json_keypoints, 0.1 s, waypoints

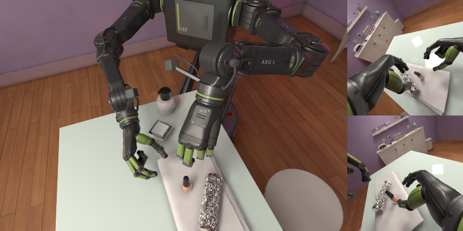R 667 145 112, 0 87 -50, 100 0 0, 46, tips 15 16 124, 24 77 125, 7 77 125, -10 41 66, -21 39 59. L 630 235 197, 0 0 -100, -100 -2 0, 34, tips 15 -22 124, 24 -72 125, 6 -71 125, -10 -40 66, -21 -40 59. Camera 866 345 655, -53 -34 -78, -46 88 -7
{"right": {"points": [667.1, 41.4, 171.7, 634.1, 145.4, 111.8, 700.5, 145.4, 111.9], "thumb": [15.0, 15.9, 124.4], "index": [23.8, 77.3, 125.0], "middle": [6.6, 77.3, 124.8], "ring": [-10.1, 40.5, 65.9], "little": [-21.1, 39.4, 59.4]}, "left": {"points": [629.5, 234.5, 317.4, 602.8, 234.7, 197.3, 656.7, 235.6, 197.4], "thumb": [15.5, -22.4, 124.2], "index": [23.9, -71.5, 125.2], "middle": [6.4, -71.0, 124.8], "ring": [-10.1, -40.2, 65.7], "little": [-21.2, -39.6, 59.0]}}

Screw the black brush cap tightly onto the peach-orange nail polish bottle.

{"done": true}
